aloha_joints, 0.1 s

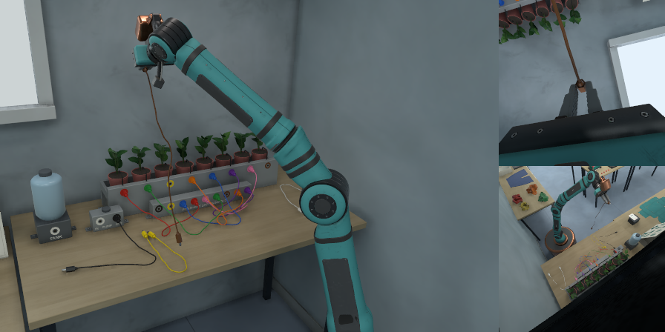R joints -36 10 44 -41 75 36, 725 304 649, 88 -14 -45, 16 99 0, 16. Camera -440 917 910, 68 -61 -40, -65 -76 5
[-0.622, 0.181, 0.765, -0.707, 1.311, 0.635, 0.15]

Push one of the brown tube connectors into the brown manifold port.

[-0.519, 0.092, 0.859, -0.655, 1.243, 0.584, 0.00]
